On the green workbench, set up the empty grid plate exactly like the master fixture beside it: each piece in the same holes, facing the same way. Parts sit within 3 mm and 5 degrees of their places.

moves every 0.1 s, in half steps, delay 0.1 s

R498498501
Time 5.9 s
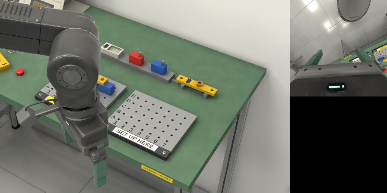C543 R476671390500600500446500584110e390583406

B505500500
B519500500
B534500500
B543500501
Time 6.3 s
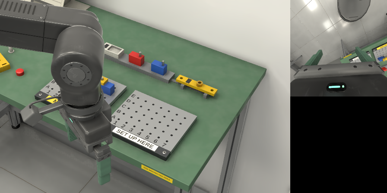C543 R482671394500600500446500584110e396583410

B542500501
B532500500
R493498497 B515500500
hold
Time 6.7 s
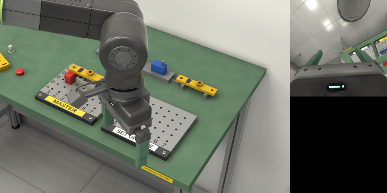C543 R495671402499600500446500584110e408583418

hold
hold
hold
hold
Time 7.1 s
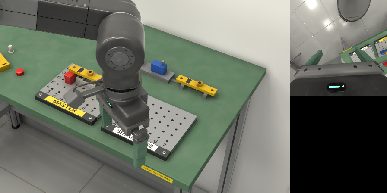C543 R494671401500600500446500584110e408583417

hold
hold
R499500513500494500460
R504504529500488500460
R508512553500476500460
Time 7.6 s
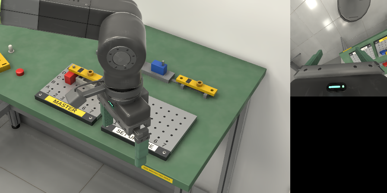C543 R494671403500600500443500582110e408583418

R512520575500466500500
R513528591500458500500
R514534600502454499460
R514534603502452499473
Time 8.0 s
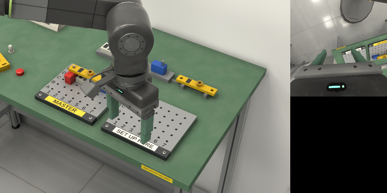C543 R497676420500600500423500564070e412584423

R514534603500452500500
R517534603500452500500
R517536603502452499500
R516534602502454499500
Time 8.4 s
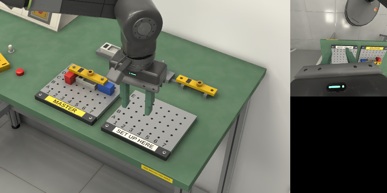C543 R501684443500600499406500533045e419587431

R516534602502454499500
R516534602502452499500
R516534602502452499500
R516534602502454499500
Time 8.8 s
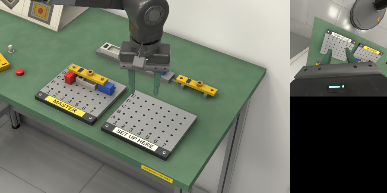C543 R505692465500600499400500497045e427593442

R514534600503454500500
R514534600503452500500
R517534601502452499500
R517534601502452499500
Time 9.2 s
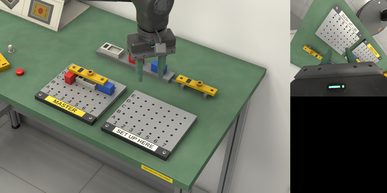C543 R509700487500600500407500462045e435601455

R514534600500454500500
R514534600500454500500
R516534599502454499500
R514534593502456499500
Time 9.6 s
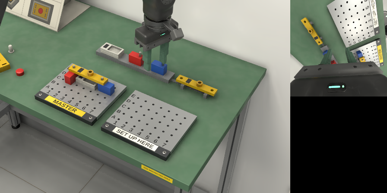C543 R513708510500600499427499432045e441613469

R512532582502460499500
R510528559502472499500
R505524535502484499500
R502514513
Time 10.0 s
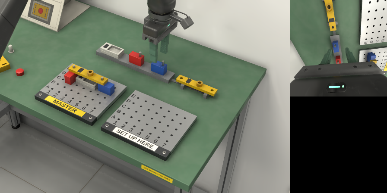C543 R516715526500600499446500416045e444623478

R500506503503498500500
R499502498
R500500497500500500500
hold
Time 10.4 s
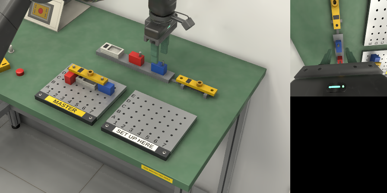C543 R516717527500600500448500415045e445624478

hold
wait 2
R498498497
R497498495
hold
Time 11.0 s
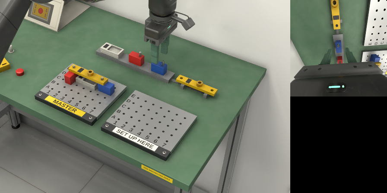C543 R516717526500600500448500415045e444623478

hold
hold
R499510498
R499524498
R498540497
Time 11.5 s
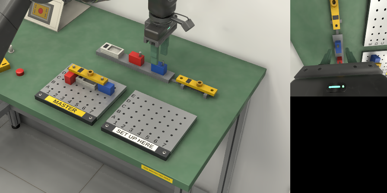C543 R516719526500600500448500415045e445624479

R498546497
R499536498
R499520498
R499508498
